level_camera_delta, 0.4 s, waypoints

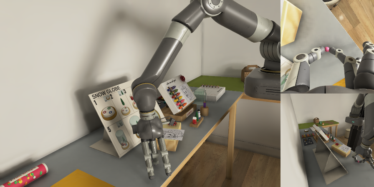R 26 486 776, 9 100 0, 13 -1 -99, 12, tips 0 -20 176, 30 113 166, 0 15 178, -30 112 167. Camera 518, -2 27 96, 100 6 0

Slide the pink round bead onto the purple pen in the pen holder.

R497500500500500474488t500503499i500498502m500496499r500505496
